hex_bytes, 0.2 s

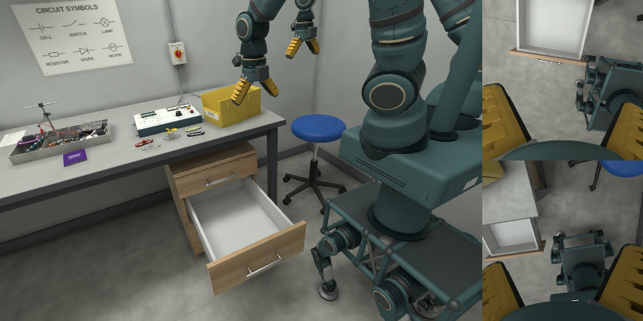R 236 183 1050, 0 100 0, 90 0 44, 87. L 26 239 715, 0 100 0, 90 0 44, 87. Camera 1197, -4 53 85, 100 7 0

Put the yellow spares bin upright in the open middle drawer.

80080080080080080000A800800800800800800009
